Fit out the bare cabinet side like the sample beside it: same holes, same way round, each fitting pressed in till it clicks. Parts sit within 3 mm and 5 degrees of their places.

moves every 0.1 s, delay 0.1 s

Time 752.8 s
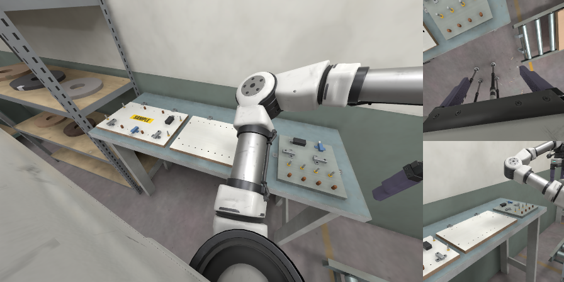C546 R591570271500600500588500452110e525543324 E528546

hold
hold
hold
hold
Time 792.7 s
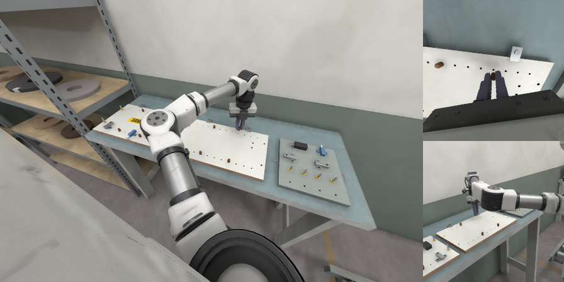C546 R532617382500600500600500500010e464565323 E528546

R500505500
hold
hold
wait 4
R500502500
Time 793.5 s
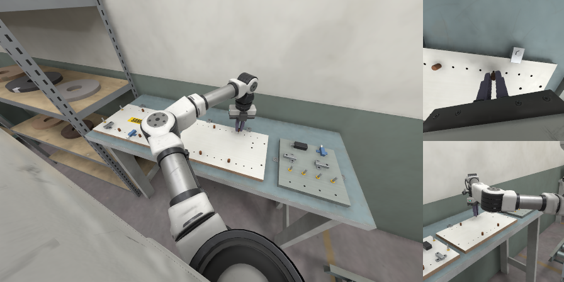C546 R532619382500600500600500500010e463566323 E528546

R500504499
R500505499
R500505500
R500506500
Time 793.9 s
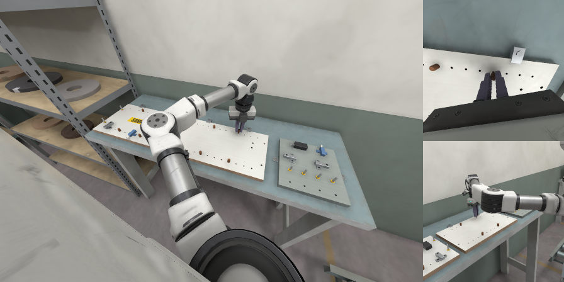C546 R532620382500600500600500500010e463567323 E528546

R500505500
R500503500
hold
hold
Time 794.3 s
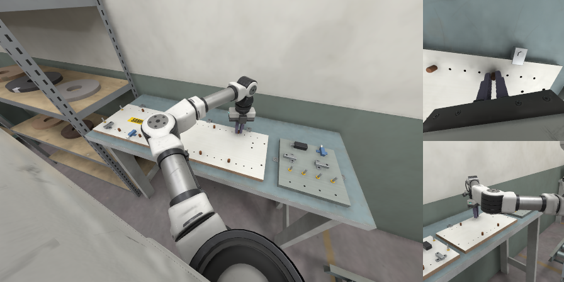C546 R532622382500600500600500500010e463568323 E528546

hold
R500505500
R500510500
R500513500
R500516500
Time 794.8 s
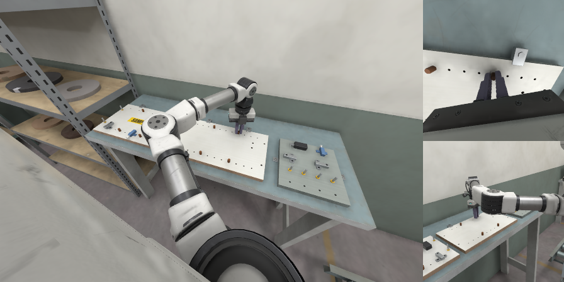C545 R532623383500600501600500500010e463569324 E528546

R500517500
hold
hold
R500510500
R500504500
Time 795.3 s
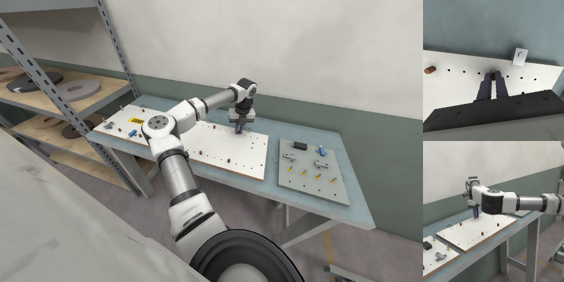C545 R532623383500600501600500500010e463569324 E528546

R500501500
R500498500
hold
hold
R500498500500500500510
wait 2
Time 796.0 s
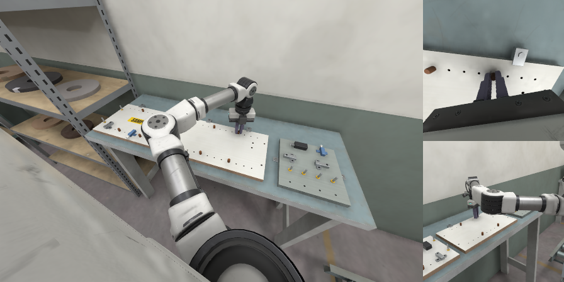C546 R532623382500600500600500500010e463568323 E528546

hold
hold
hold
R500497500
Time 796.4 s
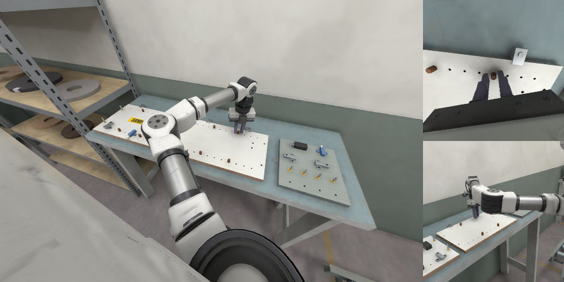C546 R532623382500600500600500500020e463568324 E528546

R500490500
R502483497
R506479493
R512482486
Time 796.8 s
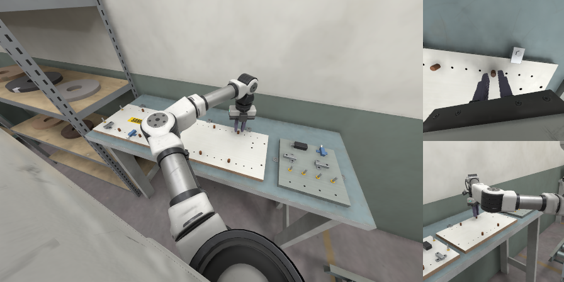C546 R532619382500600500600500500020e463566323 E528546

R520490477
R527497467
R533500460
R536500456
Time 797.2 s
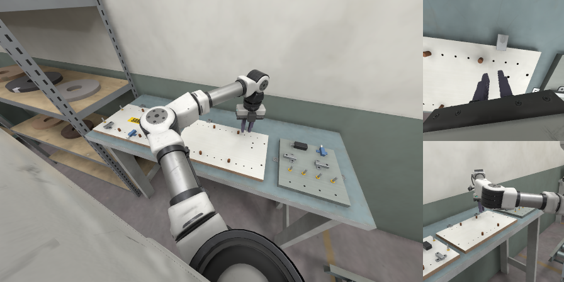C546 R540614373500600500600500500020e464563323 E528546

R537500455
R537500455
R537500455
R537500456
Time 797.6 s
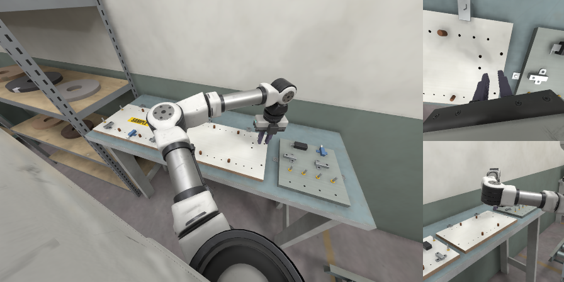C546 R555614354500600500600500500020e469561325 E528546

R535500458
R531500462
R526500468
R519503477
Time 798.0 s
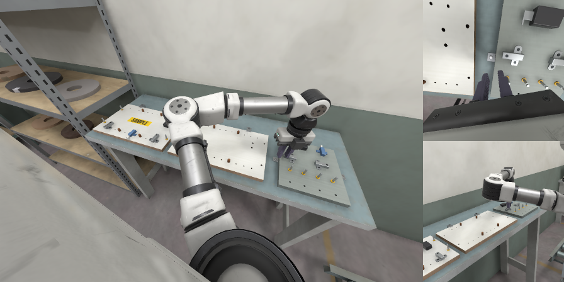C546 R570613336500600500600500500020e480559329 E528546

R513507485
R507512492
R503516497
R501516499
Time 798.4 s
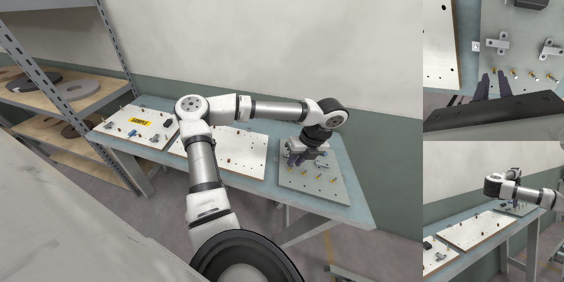C546 R576616328500600500600500500020e485559330 E528546

R500514500
R500510500
R500506500
R500503500
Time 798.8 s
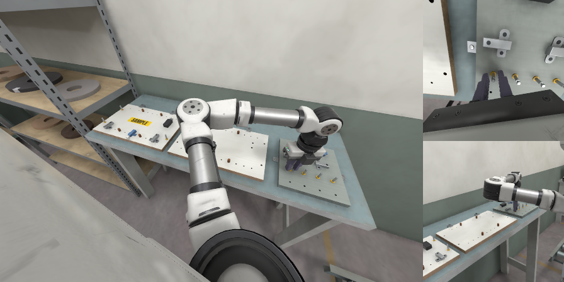C546 R576622328500600500600500500020e486562331 E528546

hold
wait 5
R500500500500500500480
hold
hold
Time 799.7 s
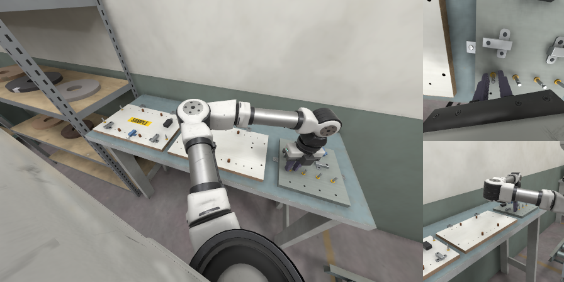C546 R576623328500600500600500500020e486562331 E528546

hold
hold
hold
R500497500
R500490500
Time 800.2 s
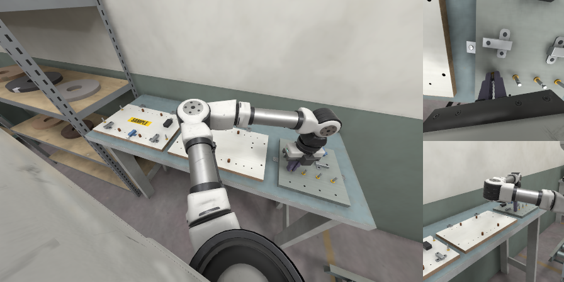C546 R576623328500600500600500500006e486562331 E528546

R499481502
R497472505
R494473513
R490481523
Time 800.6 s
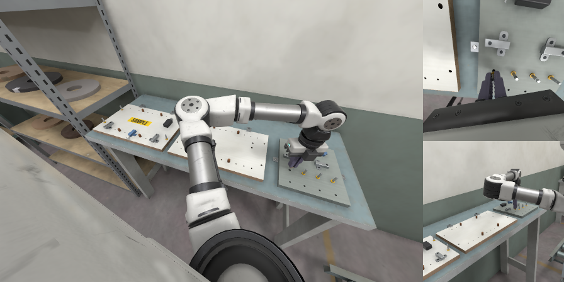C546 R576615329500600500600500500006e485559330 E528546

R485491534
R480497544
R479500548
R479500547
